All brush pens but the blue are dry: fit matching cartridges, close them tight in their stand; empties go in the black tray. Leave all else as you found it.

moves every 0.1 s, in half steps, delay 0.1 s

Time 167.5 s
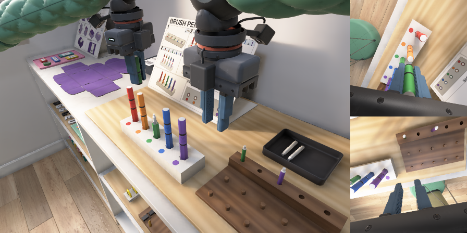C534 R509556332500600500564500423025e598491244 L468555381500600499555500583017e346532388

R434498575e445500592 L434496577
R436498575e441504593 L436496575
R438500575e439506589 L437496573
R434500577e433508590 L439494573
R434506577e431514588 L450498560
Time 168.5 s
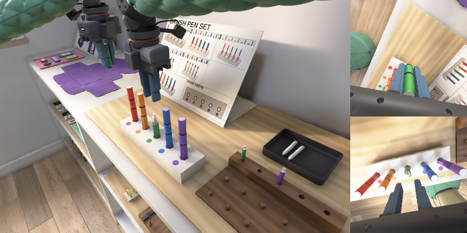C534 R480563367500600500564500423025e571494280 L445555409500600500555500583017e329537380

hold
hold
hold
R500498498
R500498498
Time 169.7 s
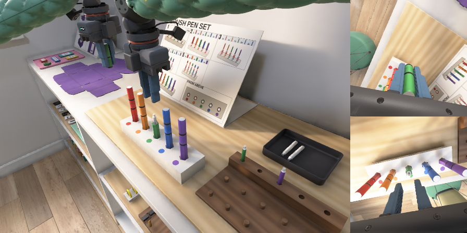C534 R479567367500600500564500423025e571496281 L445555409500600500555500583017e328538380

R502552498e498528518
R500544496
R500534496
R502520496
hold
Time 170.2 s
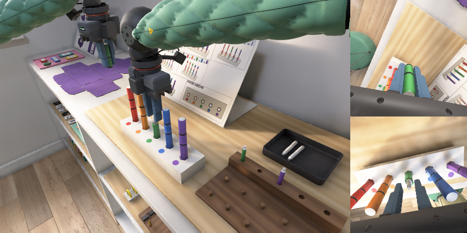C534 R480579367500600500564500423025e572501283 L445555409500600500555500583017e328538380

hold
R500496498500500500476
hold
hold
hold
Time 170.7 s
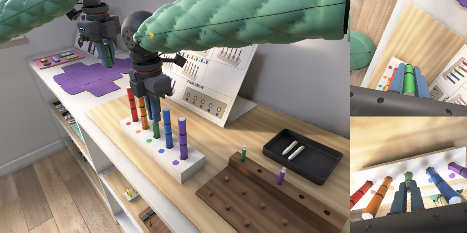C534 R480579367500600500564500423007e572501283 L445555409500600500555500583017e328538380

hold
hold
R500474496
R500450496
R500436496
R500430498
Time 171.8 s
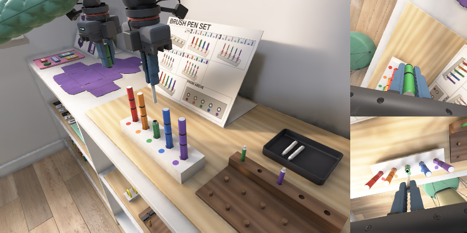C534 R487546366502600503564501423007e573487274 L445555409500600500555500583017e329538380

R596480478507500491500e542496455
R604498479509500489500e545500451
R602504479509500489500e545506453
R600516479509500487500e546514455
R598524480509500487500e544518457
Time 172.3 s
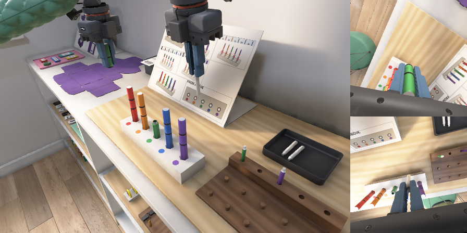C534 R513547361511599510564500423007e587486257 L445555409500600500555500583017e328538380

R594534480509500489500e542524459
R594542480509500489500e544528459
R594546480509500489500e542530461
R592544480509500489500e540530462
R592544480509500489500e538532460
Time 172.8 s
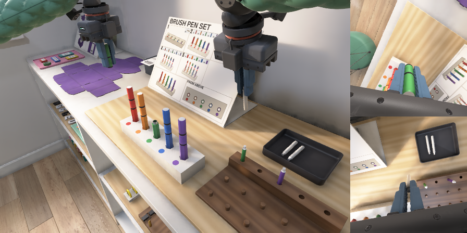C534 R542561356522596519564500423007e599492243 L445555409500600500555500583017e328537380

R594544480509500489500e536534460
R592542480509500489500e534534460
R590544480509500489500e532534462
R590544480509500491500e530536463
R586540481509500491500
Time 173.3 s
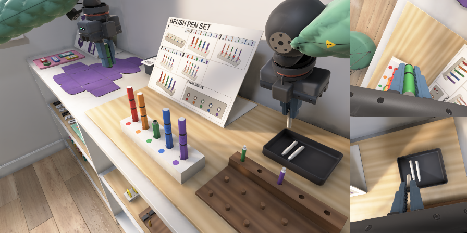C534 R565572352530592526565500424007e609500228 L445555409500600500555500583017e328538380

R571532484507500491500
R549522489505500493500
R525510493
hold
hold
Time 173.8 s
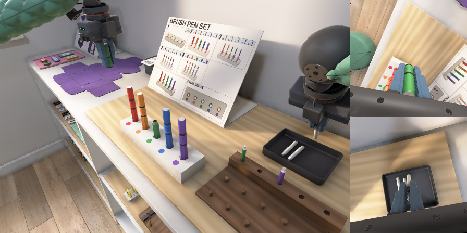C534 R576578350534589529565500424007e613504222 L445555409500600500555500583017e328538380

hold
R500522498
R500546498
R500550498e503526524
R500542496500502500517e500518522
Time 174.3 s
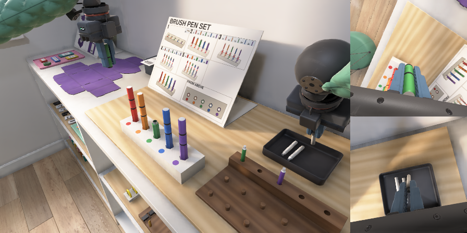C534 R576587350535589529564500423007e614507224 L445555409500600500555500583017e328538380

R498522496
hold
hold
hold
R502498498
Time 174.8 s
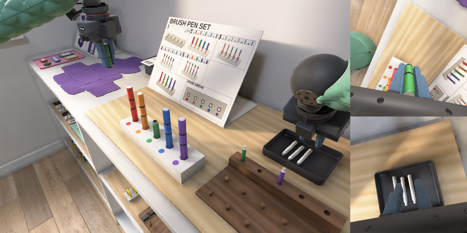C534 R576589350535589529564500423024e614508225 L445555409500600500555500583017e328538380

hold
hold
hold
R487472493496500504500
R471448491491500511500
R446438488484498518500
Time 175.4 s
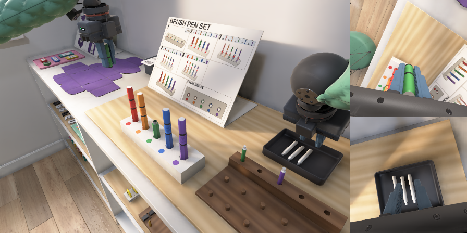C534 R574586350533591527564500423024e613506225 L445555409500600500555500583017e328538380

R424442484480500524500
R405462480480500524500e482490540
R393488479480500524500e481498550
R387498478480500524500e480506558
R391500479482500522500e482512558
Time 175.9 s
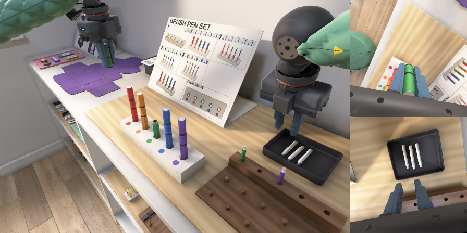C534 R550576345512599510564500423024e608502234 L445555409500600500555500583017e328538380

R412502481486500518500e485514550
R436502485489500513500e488514539
R467500491493500509500
hold
R500496496
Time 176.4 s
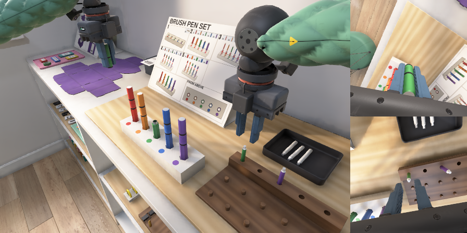C534 R533577342500600500564500423024e606504240 L445555409500600500555500583017e328538380

hold
hold
R500498498
R500510498
R502532496
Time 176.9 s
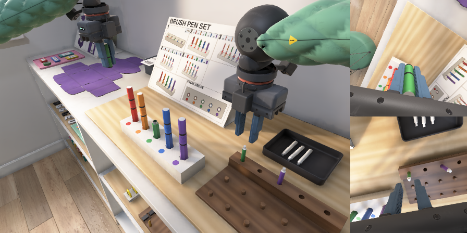C534 R532578342500600500564500423024e606504241 L445555409500600500555500583017e328538380

R502544496
R502546498e502526518
R500534498
R500514496
hold
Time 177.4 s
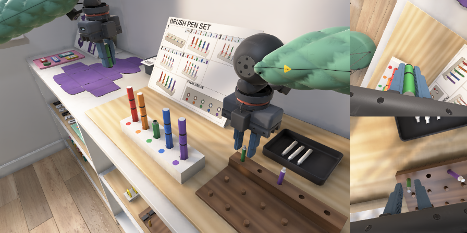C534 R533588342500600500564500423024e607508242 L445555409500600500555500583017e328538380

hold
R500496498502500500476
hold
hold
hold
hold
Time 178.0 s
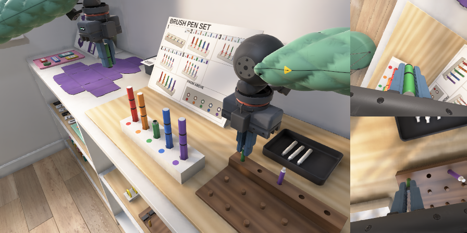C534 R533588342500600500564500423008e607508242 L445555409500600500555500583017e328538380

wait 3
R500476496
R500452498
R500434498
R498424498e488470499
R490412503e481462506
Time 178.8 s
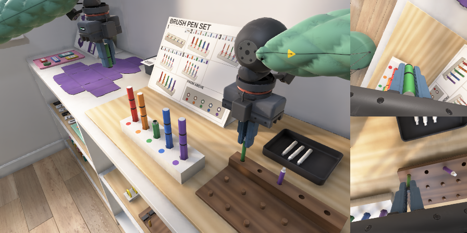C534 R533577342500600501564500423008e606503240 L445555409500600500555500583017e328538380

R479404508e475462515
R463404514e469462527
R452410521e460460538
R438422527e453466551
R429434532e448472562
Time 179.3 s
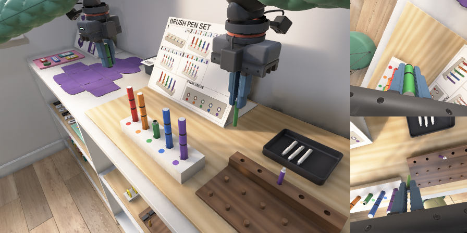C534 R523553347500600500564500423008e597490245 L445555409500600500555500583017e328538380

R417458537e443478570
R412480540e440486579
R408492540e436494581
R410496540e436498579
R406500542e432504582
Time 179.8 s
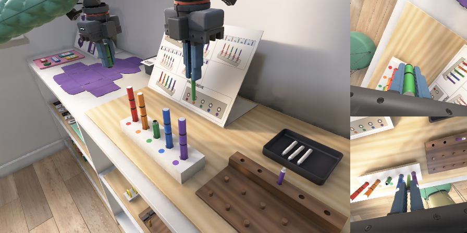C534 R500545358500600500564500423008e580484264 L445555409500600500555500583017e328538380

R410504540e432506578
R429528530e447516566
R450550521e463528554
R475562511e482536542
R494558501e497536528
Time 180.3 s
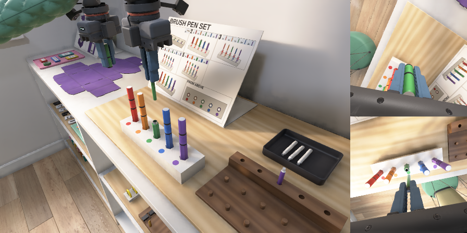C534 R480554367500600500564500423008e569487277 L445555409500600500555500583017e329538380

R500546496e500530520
R500534496e498526518
R500518496e497518514
hold
hold
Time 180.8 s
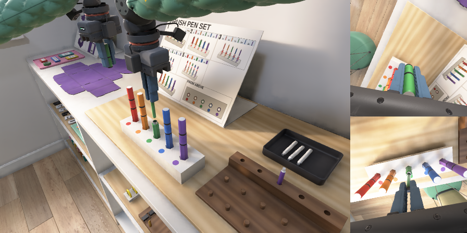C534 R480564367500600500564500423008e570491279 L445555409500600500555500583017e328538380

hold
hold
hold
R500504496
R500512496
R500518496
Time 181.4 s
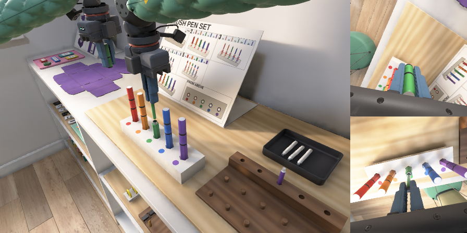C534 R480566367500600500564500423008e570491279 L445555409500600500555500583017e328538380

R500520496
R500536496
R500550498
R502546498
R500534498e496522517
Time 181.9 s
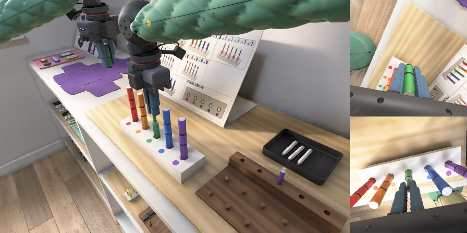C534 R480577367500600500564500423008e571497282 L445555409500600500555500583017e328538380

R500516496
hold
hold
hold
R502496498500500500517
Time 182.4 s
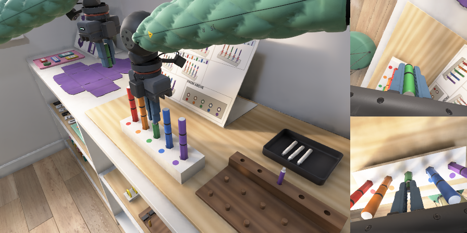C534 R480579367500600500564500423008e571497282 L445555409500600500555500583017e328538380

hold
hold
hold
R500494498
R500472498
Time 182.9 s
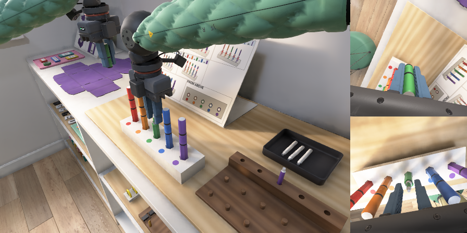C534 R480579367500600500564500423025e571497282 L445555409500600500555500583017e328538380

R500444498
R500418496
R503406492e493470487
R523416471e509468471
R543438447e533480454 L503496494
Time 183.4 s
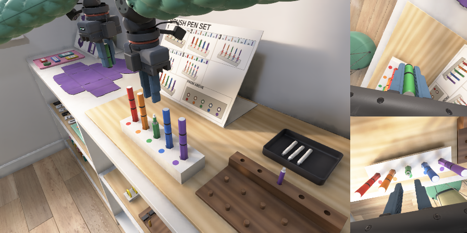C534 R483557363500600501564500423025e572488276 L445555409500600500555500583017e329537380

R559468427e552494444 L518496478
R566490419e560504439 L534498458
R570498416e563508433 L548500441
R568500416e561512429 L559500427
R566500417e557514430 L562498423
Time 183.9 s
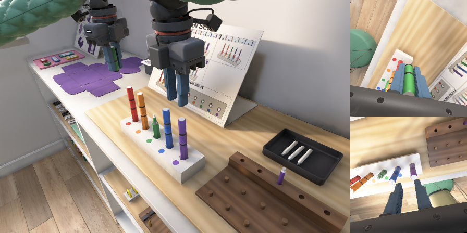C534 R499555344500600501564501423025e589486255 L455555397500600500555500583017e335535384

R566500417e556514424 L562500421
R566500417498500500500e554516422 L562500421
R568500416e552520418 L562502421
R568500416e549524414 L562506421
R568500416e547526409 L560512425
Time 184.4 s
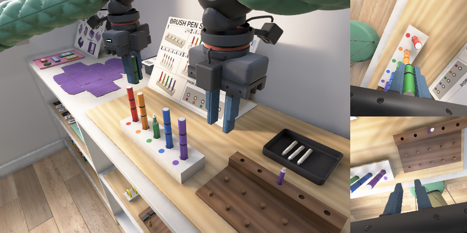C534 R518556321500600501564501423025e604490229 L472557376500600500555500583017e351530390

R566498417e542526407 L546516443
R562498421e537528410 L528520463
R550498436e528526427 L512514481
R535498454e521522450
R518498476
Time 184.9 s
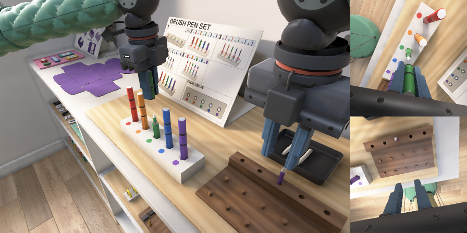C534 R534556303500600501564501423025e613495206 L480561367500600500555500583017e359530392

hold
hold
R500498498
L502500496
L501518494
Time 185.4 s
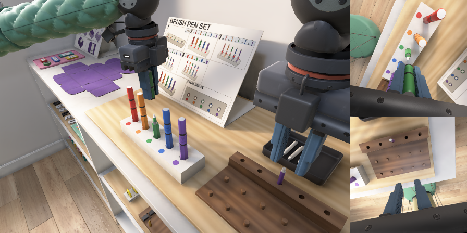C534 R534556302500600500564500423025e613496205 L480562367500600500555500583017e359530393

L502540496
L500552498
L500552498
L500544496
L502534496
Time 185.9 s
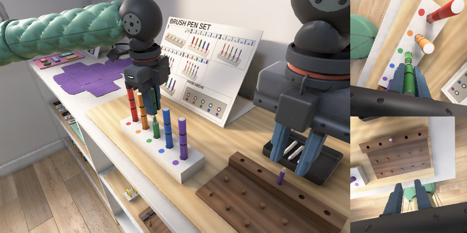C534 R534556303500600500564500423025e613496205 L480575367500600500555500583017e358536393

L502518496
hold
hold
hold
L498500498
L498502498
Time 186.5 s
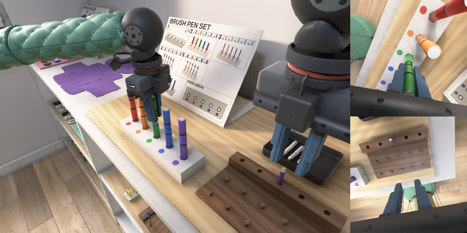C534 R534556302500600500564500423025e613496205 L480578367500600500555500583017e357537393

L500506498
L500508498
hold
hold
L500498496502546500500e508500501
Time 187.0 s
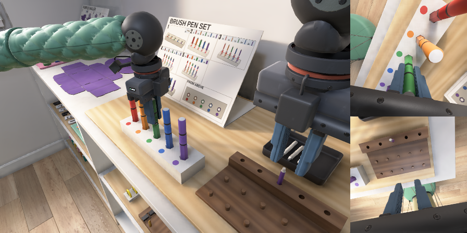C534 R534556302500600500564500423025e613496205 L480580367500600500559500581017e357538393

L500498498502592500500
L500498498500608500500
L500498498500608502500e511510505
L500498498500610502500
L502498498500610500500
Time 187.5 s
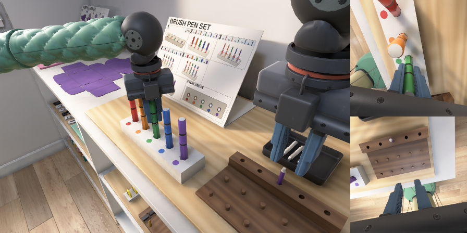C534 R534556302500600500564500423025e613495205 L480580367500600500600500491017e358540393

L500498498502610500500e508512503
L500498496502608500500
L500498498500610500500
L500498498500608502500e510506503
L500498498502608502500
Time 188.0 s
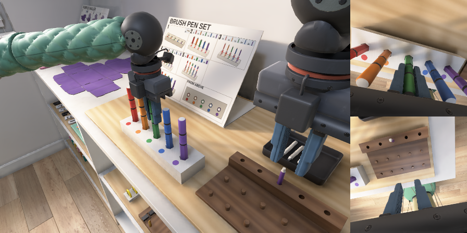C534 R534556303500600500564500423025e613496205 L480580367500600500552500414017e358542394

L500498498502610500500
L500498498500608500500e508510503
L500498498500610500500
L500498498502610500500
L500498498502610500500e510510503
